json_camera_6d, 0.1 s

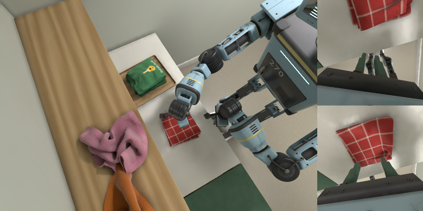R 124 80 957, 18 31 93, -31 -89 35, 61. L 314 82 976, -1 34 94, 5 -94 34, 24. Base. Camera 1044, 0 -35 -94
{"right": {"position": [0.124, 0.080, 0.957], "rotation": [-0.935, 0.349, 0.068, -0.306, -0.886, 0.349], "gripper": 0.061}, "left": {"position": [0.314, 0.082, 0.976], "rotation": [-0.998, -0.054, 0.010, 0.054, -0.939, 0.341], "gripper": 0.024}, "base": [0.000, 0.000, 0.000]}

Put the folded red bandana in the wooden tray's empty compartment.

{"right": {"position": [0.125, 0.084, 0.957], "rotation": [-0.942, 0.323, 0.096, -0.272, -0.896, 0.350], "gripper": 0.061}, "left": {"position": [0.313, 0.080, 0.979], "rotation": [-0.999, -0.036, 0.011, 0.038, -0.942, 0.334], "gripper": 0.024}, "base": [0.000, 0.000, 0.000]}
